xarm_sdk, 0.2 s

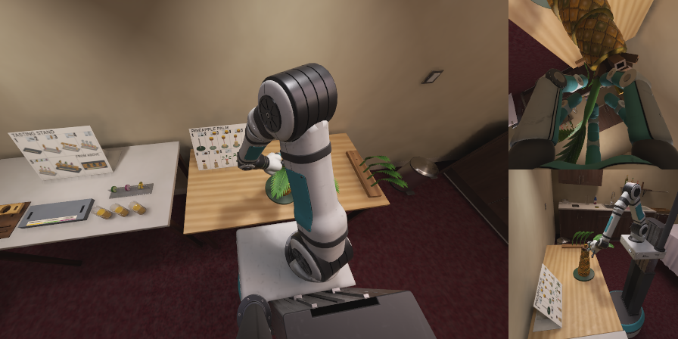R 455 -48 1106, 17 -79 -59, 18 -56 81, 37, tips 0 -27 147, 28 -9 147, 15 21 146, -16 22 146, -25 -8 146. Base. Camera 12 178 1786, 55 -8 -83, -14 -99 0
arm.set_servo_cartesian([454.6, -48.1, 1105.9, 126.2, 2.8, 14.1])
arm.set_gripper_position(201)
arm.move_thumb(0.0, -26.9, 146.6)
arm.move_index(28.0, -9.0, 146.9)
arm.move_middle(15.3, 21.4, 146.5)
arm.move_ring(-15.6, 21.7, 146.2)
arm.move_little(-25.4, -8.5, 146.4)
base.move(0.0, 0.0, 0.0)

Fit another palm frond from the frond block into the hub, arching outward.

arm.set_servo_cartesian([458.0, -31.3, 1114.1, 126.3, 2.8, 14.1])
arm.set_gripper_position(202)
arm.move_thumb(0.0, -26.6, 146.8)
arm.move_index(26.4, -8.1, 146.4)
arm.move_middle(15.5, 21.7, 146.2)
arm.move_ring(-15.4, 21.1, 146.4)
arm.move_little(-25.7, -8.5, 146.7)
base.move(-0.1, 0.0, 0.0)
